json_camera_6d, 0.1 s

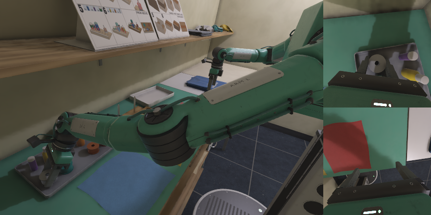R 327 -142 1137, -10 87 47, 49 -37 79, 110. L -386 236 585, -47 88 11, -64 -42 65, 46. Base. Camera 546, 10 -87 -48
{"right": {"position": [0.327, -0.142, 1.137], "rotation": [-0.864, -0.314, 0.394, 0.493, -0.370, 0.787], "gripper": 0.110}, "left": {"position": [-0.386, 0.236, 0.585], "rotation": [-0.613, -0.233, -0.755, -0.637, -0.420, 0.646], "gripper": 0.046}, "base": [0.000, 0.000, 0.000]}

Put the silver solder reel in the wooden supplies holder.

{"right": {"position": [0.328, -0.142, 1.137], "rotation": [-0.864, -0.315, 0.394, 0.494, -0.371, 0.787], "gripper": 0.110}, "left": {"position": [-0.385, 0.231, 0.582], "rotation": [-0.612, -0.233, -0.756, -0.638, -0.420, 0.646], "gripper": 0.036}, "base": [0.000, 0.000, 0.000]}
